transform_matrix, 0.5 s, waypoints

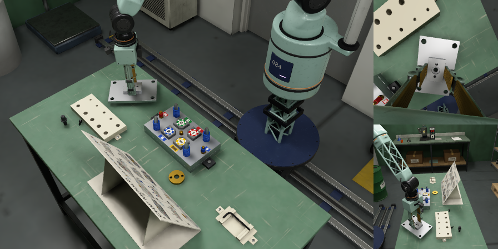R 738 -349 56, 0 0 -100, -66 -76 0, 55. Base. Camera 1390 741 1198, -44 -50 -75, -74 67 -1
matrix: 0.755 -0.655 -0.001 0.738 -0.655 -0.755 0.000 -0.349 -0.001 0.001 -1.000 0.056; gripper: 0.055
base: 0.000 0.000 0.000

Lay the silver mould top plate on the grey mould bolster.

matrix: 0.656 -0.755 0.002 0.742 -0.755 -0.656 -0.003 -0.293 0.003 0.001 -1.000 0.159; gripper: 0.045
